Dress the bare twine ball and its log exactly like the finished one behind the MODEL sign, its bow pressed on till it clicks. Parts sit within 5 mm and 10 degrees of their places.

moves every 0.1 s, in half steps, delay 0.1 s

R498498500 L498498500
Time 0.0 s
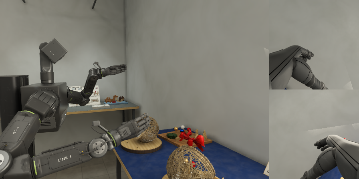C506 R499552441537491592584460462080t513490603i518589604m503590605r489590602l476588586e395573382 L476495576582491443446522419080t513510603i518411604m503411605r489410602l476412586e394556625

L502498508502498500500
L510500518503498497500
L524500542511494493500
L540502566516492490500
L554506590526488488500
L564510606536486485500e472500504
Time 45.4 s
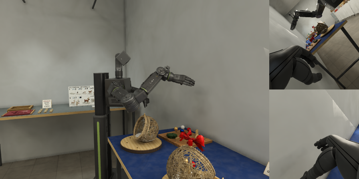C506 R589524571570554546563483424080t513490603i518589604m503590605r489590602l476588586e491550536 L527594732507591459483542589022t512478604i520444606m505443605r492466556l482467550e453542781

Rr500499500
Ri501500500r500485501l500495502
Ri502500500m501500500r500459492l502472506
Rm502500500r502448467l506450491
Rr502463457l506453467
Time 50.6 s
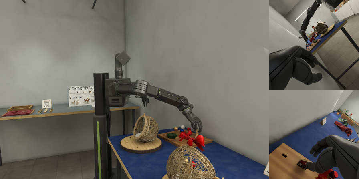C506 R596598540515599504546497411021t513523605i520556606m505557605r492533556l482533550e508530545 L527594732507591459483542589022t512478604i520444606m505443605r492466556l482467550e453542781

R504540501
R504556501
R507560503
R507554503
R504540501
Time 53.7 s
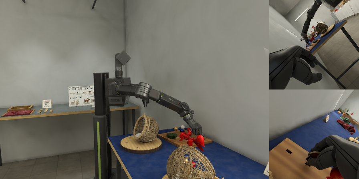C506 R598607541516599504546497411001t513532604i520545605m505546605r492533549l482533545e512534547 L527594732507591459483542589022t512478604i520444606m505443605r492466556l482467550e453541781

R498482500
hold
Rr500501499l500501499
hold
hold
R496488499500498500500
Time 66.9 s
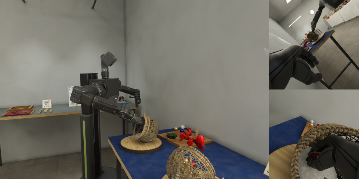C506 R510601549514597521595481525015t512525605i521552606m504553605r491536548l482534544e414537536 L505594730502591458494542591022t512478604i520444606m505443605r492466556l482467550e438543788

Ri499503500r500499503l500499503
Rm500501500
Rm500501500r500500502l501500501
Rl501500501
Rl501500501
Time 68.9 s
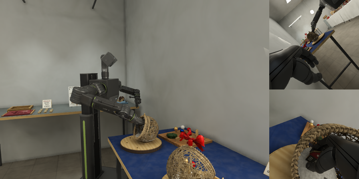C506 R510601549514597521595481525022t513522605i520557606m505557605r491534555l482533550e413538536 L505594730502591458494542591022t512478604i520444606m505443605r492466556l482467550e438543788

hold
hold
Re481562507
Re480574509
Re476588512
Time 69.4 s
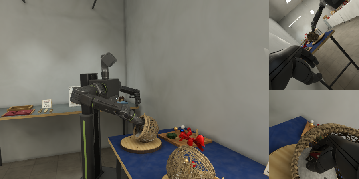C506 R510601549514597521595481525022t513522605i520557606m505557605r491534555l482533550e413538536 L505594730502591458494542591022t512478604i520444606m505443605r492466556l482467550e438543788

R498496500505500495500e496504501
R498494500510500491500
R498488499519502483500e486508503
R497484497527504477500e484508504
R497480495532504472500e484508504
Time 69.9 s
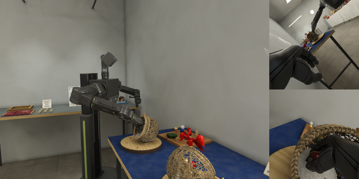C506 R510599550519594527594475523022t513522605i520557606m505557605r491534555l482533550e412539537 L505594730502591458494542591022t512478604i520444606m505443605r492466556l482467550e438543788

R497480495536506469500
R496478493535506467500
R496478491533506467500
R495474487525504465500
R492476483516504465500
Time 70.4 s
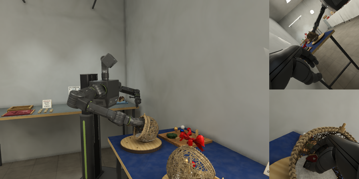C506 R510595549538581546587453511022t513522605i520557606m505557605r491534555l482533550e405550538 L505594730502591458494542591022t512478604i520444606m505443605r492466556l482467550e436548788

R481478480502504467500e454578521 Le496518499
R465482475490504467500e449546527 Le502490501
R445486476481506472500e440518535 Le509466502
R429494476476506475500e441644600 Le517434504
R419498478475504481500e446626609
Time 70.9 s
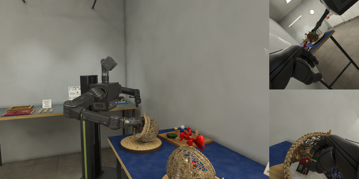C506 R507591545554572544576436510022t513522605i520557606m505557605r491534555l482533550e397560542 L505593730502591458494542591022t512478604i520444606m505443605r492466556l482467550e436549788

R424506481478502487500e460608600 Le511466502
R439512486482502494500
R455506490487500497500
R471502492
hold
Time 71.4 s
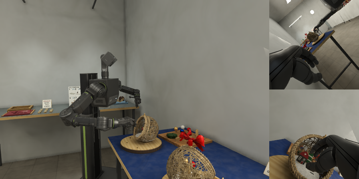C506 R492591540562571533570431518022t513522605i520557606m505557605r491534555l482533550e387577558 L505594730502591458494542590022t512478604i520444606m505443605r492466556l482467550e438543788

hold
hold
hold
L500498500
R500492502e498494500 L500492500e500492500
R500480500e499482502 L500480500e500480500
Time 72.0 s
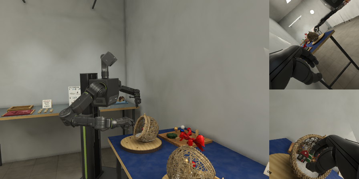C506 R491591540562572532570431519022t513522605i520557606m505557605r491534555l482533550e387576558 L505593730502591458494542591022t512478604i520444606m505443605r492466556l482467550e438543788

R500464500e500464502 L500464500e500464500
R498448500e500450502 L498448500e500448500
R498434500e498438500 L498436500e498440500
R498426500e498434499 L498426500e498436499
R500428500e498434499 L500430500e498436500
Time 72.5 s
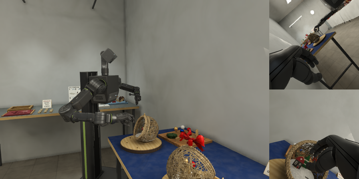C506 R491582540562572532570431519022t513522605i520557606m505557605r491534555l482533550e387570559 L505585730502591458494542591022t512478604i520444606m505443605r492466556l482467550e438536788

R500432500e498436499 L500432500e498438500
R500440500e500440500 L500440500e500440500
R500438500e498440500 L500438500e500440500
R500442500e500442500 L498442500e500440500
R500444500e500442500 L498444500e500442500
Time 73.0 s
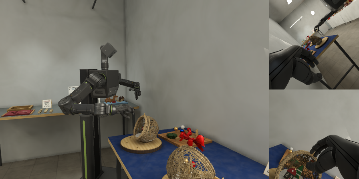C506 R491568540562572532570431519022t513522605i520557606m505557605r491534555l482533550e387555558 L505571730502591458494542591022t512478604i520444606m505443605r492466556l482467550e437521788

R500444502e498442500 L498444500e500442500
R500442502e498442500 L500442500e500444500
R500442500e498444500 L500444500e500444500
R498444500e500446502 L500446500e500446500
R498448500e500446502 L500448500e502444500
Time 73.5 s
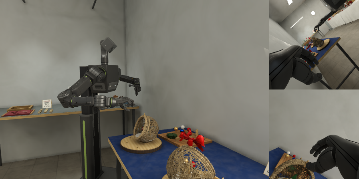C506 R491557540562572532570431519022t513522605i520557606m505557605r491534555l482533550e387544558 L505560730502591458494542591022t512478604i520444606m505443605r492466556l482467550e437510788

R500454500e501448504 L500454500e502444501
R500466500e501458504 L500466500e502456501
Re500476502
L500490502
hold
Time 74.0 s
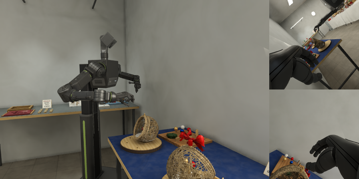C506 R491551540562572532570431519022t513522605i520557606m505557605r491534555l482533550e387537559 L505554730502591458494542591022t512478604i520444606m505443605r492466556l482467550e438503788

hold
hold
hold
B502500502
B512502512
B527504527
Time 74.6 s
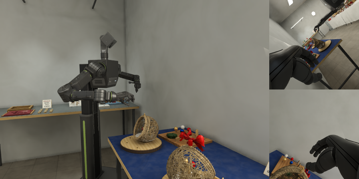C506 R493551541562571533569431520022t513522605i520557606m505557605r491534555l482533550e390537558 L505553731503591458493542591022t512478604i520444606m505443605r492466556l482467550e438503788

B540507541
B546509548
B545509546
B536506537
B521503522
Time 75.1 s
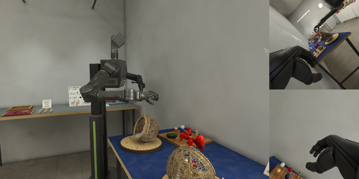C506 R537552551555572542566432531022t513522605i520557606m505557605r491534555l482533550e429537552 L519554741508591459479542588022t512478604i520444606m505443605r492466556l482467550e441503787

hold
hold
hold
hold
hold
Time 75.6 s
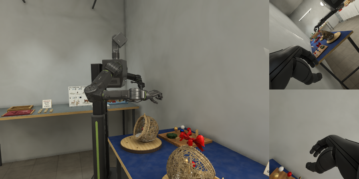C506 R537551553555571543565431531022t513522605i520557606m505557605r491534555l482533550e432537552 L517553742510591459478542588022t512478604i520444606m505443605r492466556l482467550e441503787

hold
L500500500
hold
hold
hold
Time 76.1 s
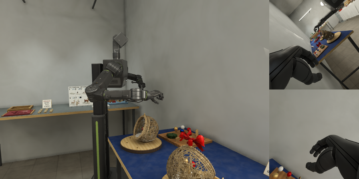C506 R538551553555572543565431531022t513522605i520557606m505557605r491534555l482533550e433537552 L517554742510591459478542588022t512478604i520444606m505443605r492466556l482467550e441503787

hold
hold
Rt500497500i500505501m500497498
Rt500487501i498515502m499486488
Rt500476500i497525500m499482475
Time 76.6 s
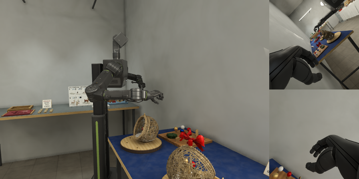C506 R538551553555572543565431531026t513518605i519563607m504551601r491534555l482533550e433537552 L518554742510591459478542588022t512478604i520444606m505443605r492466556l482467550e441503787

Rt500472498i496526497m500485466
Rt500479497i495517496m501493471
Rm501498486
Rm501499495
Ri499501500m500500497
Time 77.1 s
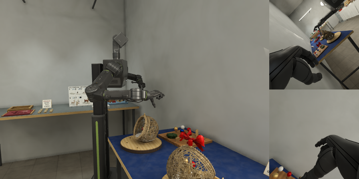C506 R538551553555572543565431531060t512490603i513589604m505536565r491534555l482533550e433537552 L518554742510591459478542588022t512478604i520444606m505443605r492466556l482467550e441503787

hold
hold
hold
R500502500497502507500t500508502i500497501
R500504502491504514500t500514502i500492502
R501506504484506528500t500516501i500489501
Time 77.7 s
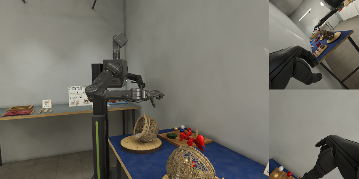C506 R538551553554573542566432531056t513493604i513587604m505536563r491534555l482533550e432535551 L518554742510591459478542588022t512478604i520444606m505443605r492466556l482467550e441503787

R503510503477510540500t500512500i500488500
R507514504469514552500t500509500i500489500
R513516501462516558500t500511500i500488500
R521518503456518558500t500507500i500487500e552364442
R532520505452518557500e579386451
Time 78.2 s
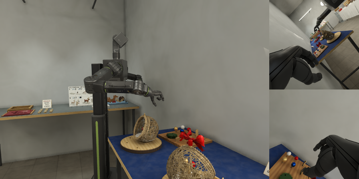C506 R538554552531592523586462535027t513513605i513568605m505536563r491534555l482533550e435514542 L518554742510591459478542588022t512478604i520444606m505443605r492466556l482467550e441503787

R543524508446520552500t500502500
R555526508444520548500t500502500
R571530506438520541500t500501500i499500500
R590534507434516532500t500505499i500494499m500500499r500500499
R608542512433510522500t500502500i500499500m500501500r501500500
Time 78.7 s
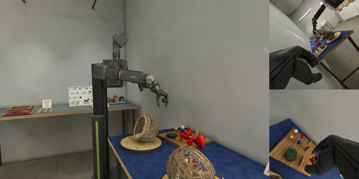C506 R547560552498599486595506530020t513516605i513561605m505536562r491534555l482533550e459498535 L518554742510591459478542588022t512478604i520444606m505443605r492466556l482467550e441503787

R620550521436504515500t500506499i500495499r500500499e698472527
R624558530444496505500t500499500i500502500m500500501r500500501e685490545
R627564540452488499500t500499500
R622570545463482492500
R618574548473478490500
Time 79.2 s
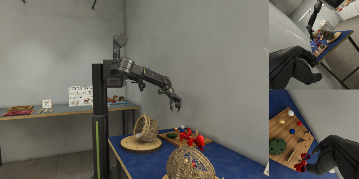C506 R570571556490586450594525524017t513518604i513560605m505536563r492534556l482533550e494496543 L518554742510591459478542588022t512478604i520444606m505443605r492466556l482467550e441503787

R613580551481476488500
R607584553489474486500
R601586552495474487500
R592586548501474485500e571562576
R578582533504478489500
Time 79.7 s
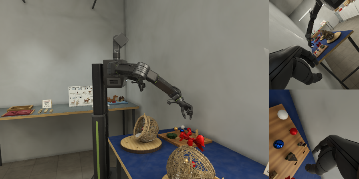C506 R593587566505580441591521536018t513518604i513561605m505536563r492534556l482533550e514506558 L518554742510591459478542588022t512478604i520444606m505443605r492466556l482467550e441503787

R560572519504482491500
R539556501503488493500
R522538491
R509520486
hold
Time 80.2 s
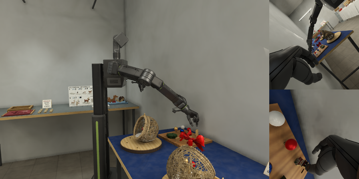C506 R603599570514581443588516546018t513518604i513561605m505536563r492534556l482533550e519515566 L518554742510591459478542588022t512478604i520444606m505443605r492466556l482467550e441503787

hold
R499500496
hold
hold
R497504495
R496512491
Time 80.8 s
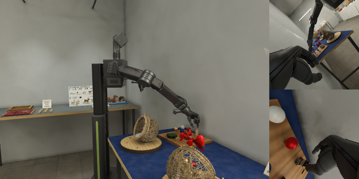C506 R603600569515581443588516546018t513518604i513561605m505536563r492534556l482533550e519515566 L518554742510591459478542588022t512478604i520444606m505443605r492466556l482467550e441503787

R496522482
R499530478
R500532475
R501530479
R502522483
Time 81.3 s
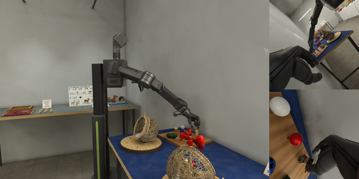C506 R603605565515581443588516546018t513518604i513561605m505536563r492534556l482533550e520519568 L518554742510591459478542588022t512478604i520444606m505443605r492466556l482467550e441503787

R499514488
hold
hold
R498500499
hold
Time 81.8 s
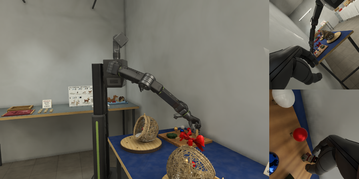C506 R604608563515581443588516546018t513518604i513561605m505536563r492534556l482533550e520521570 L518554742510591459478542588022t512478604i520444606m505443605r492466556l482467550e441503787

hold
hold
hold
R498500499
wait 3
Rt500503500i500499500
Rt500505500i500497500
hold
Rt500504500i500497500
Rt500504500i500497500
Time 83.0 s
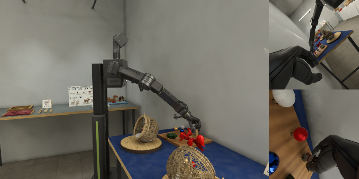C506 R604608563515581443588516546012t513523604i513558605m505536563r492534556l482533550e520521570 L518554742510591459478542588022t512478604i520444606m505443605r492466556l482467550e441503787

Ri500497500
Rt500503500i500497500
Rt500504500i500497500
Rt500501500i500501500
Rt500504499i500497499m500500499r500500499
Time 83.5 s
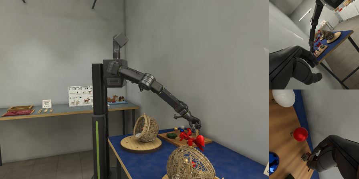C506 R604608563515581443588516546007t513526605i513556605m505536563r492534556l482533550e520521570 L518554742510591459478542588022t512478604i520444606m505443605r492466556l482467550e441503787

Rt501508498i501492498m500500497r500500497l500500498
Rt501509497i501490497l501500498
Rt501509497i501490497m500500497
R498496499m500500497r500500498l501501498
R498494499i501491498r500500498
R498488499m500500497r500500498l500500498
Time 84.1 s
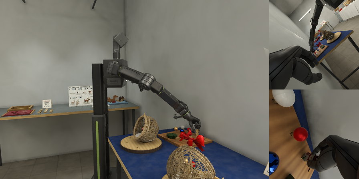C506 R604608563515581443588516546005t513528604i513554605m505536559r492534553l483533547e520521570 L518554742510591459478542588022t512478604i520444606m505443605r492466556l482467550e441503787

R496482501r500500498l500500498
R496474501
R498468499m500500498r500500498l500500498
R498468499
R498474499
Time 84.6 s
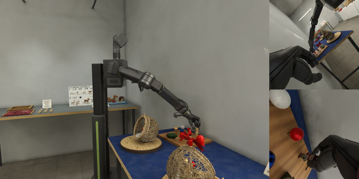C506 R604604563515581443588516546005t513528604i513555605m505537555r492534550l482534544e519517567 L518554742510591459478542588022t512478604i520444606m505443605r492466556l482467550e441503787

R498482500m500501498r500501498l500501499
hold
hold
hold
hold
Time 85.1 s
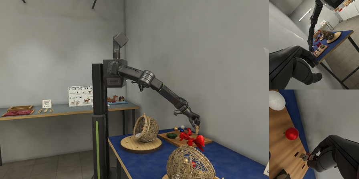C506 R604601563515581443588516546006t513528604i513555605m505537553r492535547l482535543e519516566 L518554742510591459478542588022t512478604i520444606m505443605r492466556l482467550e441503787

R498494499t500508497i501490497r499501499 L498496499
R498482499e505480503 L498484499e502486500
R498466499e505464503 L498466499e502468501
R498448500e502446501 L498448499e500452500
R498434500e499438496 L498432499e500444500
R498436499e499440496 L498436499e500444500
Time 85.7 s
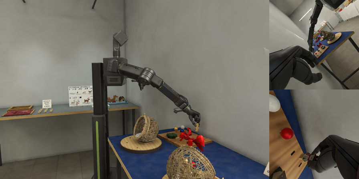C506 R604594563515581443588516546006t512527604i513554605m505537553r491535547l482535543e519509566 L518547742510591459478542588022t512478604i520444606m505443605r492466556l482467550e441497787

R498442499e500446498 L498444499e500448500
R498448499e500450502 L498450500e502450500
R498444500e500446502 L498444500e502446500
R498442500e500442502 L498442500e502442500
R496442501e500442502 L496442499e502442500
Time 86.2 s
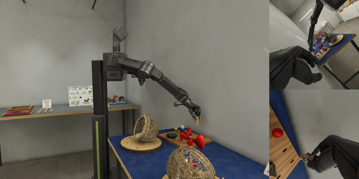C506 R604584563515581443588516546006t512527604i513554605m505537553r491535547l482535543e519500565 L518537742510591459478542588022t512478604i520444606m505443605r492466556l482467550e441489787

R496448501e501446506 L496448499e502442501
R498460499e504458507 L498460499e504450501
hold
hold
hold
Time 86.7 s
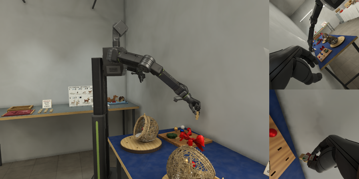C506 R604576563515581443588516546006t512527604i513554605m505537553r491535547l482535543e519491566 L518529742510591459478542588022t512478604i520444606m505443605r492466556l482467550e441479787

hold
hold
R490492502500498500500
R481486508502496500500
R459476520506494501500
R436468532509490502500
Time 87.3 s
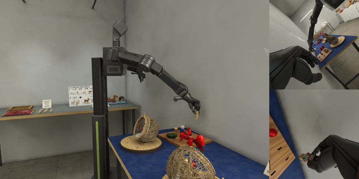C506 R603575564516581443587516546006t512527604i513554605m505537553r491535547l482535543e519490565 L518529742510591459478542588022t512478604i520444606m505443605r492466556l482467550e441478787

R407466541514486505500
R382466547515482505500
R365470546517480504500e407470421
R356474542517478504500e398476425
R350476533517478502500e391476431
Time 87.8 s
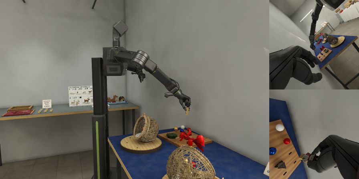C506 R583569572519586453581513557006t512527604i513554605m505537553r491535547l482535543e502483548 L518529742510591459478542588022t512478604i520444606m505443605r492466556l482467550e441478787

R345478524515478501500
R343478513514480499500
R342478502512480497500
R343478490507478496500
R345480479503476495500
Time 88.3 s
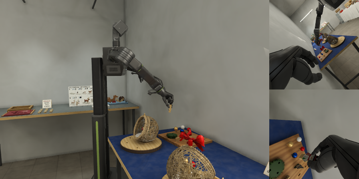C506 R554565576526589463573507568006t512527604i513554605m505537553r491535547l482535543e476480537 L518529742510591459478542588022t512478604i520444606m505443605r492466556l482467550e441478787

R347482468501476494500
R350482457499474494500
R352486447494470493500
R355490436492468492500
R361494424488462491500
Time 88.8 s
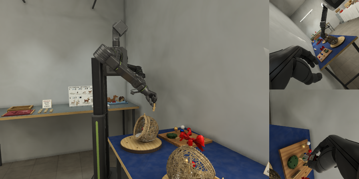C506 R525562569536588468560505580006t512527604i513554605m505537553r491535547l482535543e444473537 L518529742510591459478542588022t512478604i520444606m505443605r492466556l482467550e441478787

R369498414486456491500
R380508403484448492500 L500500500
R392520398484442492500
R406538397484434493500e522480497
R421554400485428497500
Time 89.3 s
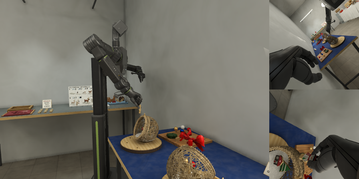C506 R502563552551582474532510594006t512527604i513554605m505537553r491535547l482535543e439459539 L518529742510591459478542588022t512478604i520444606m505443605r492466556l482467550e441478787

R441576407487424499500
R462590417492426502500
R488600431495434503500
R510598446497446505500
R529584466499462502500
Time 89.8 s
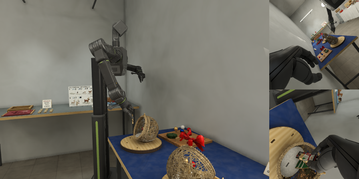C506 R493578536560580497485515598006t512527604i513554605m505537553r491535547l482535543e451474536 L518529742510591459478542588022t512478604i520444606m505443605r492466556l482467550e441478787

R541566484499476502500
R540544497
R533528502t500508498i502490497r500501500
hold
R511506502
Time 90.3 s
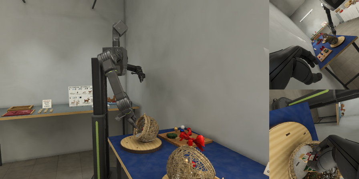C506 R500589533559581505471515594006t512527604i513554605m505537553r491536547l482535543e459485536 L518529742510591459478542588022t512478604i520444606m505443605r492466556l482467550e441478787

hold
hold
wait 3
R500498502
Rt502509498
R500500502
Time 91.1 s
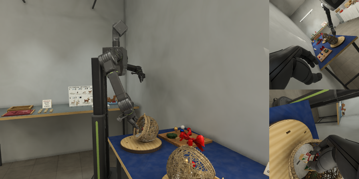C506 R501589533559581505471516594006t511527604i513554605m505537553r491536547l482535543e459485536 L518529742510591459478542588022t512478604i520444606m505443605r492466556l482467550e441478787

R500500502
hold
hold
R505502503
R511504504
R520508506502500500500
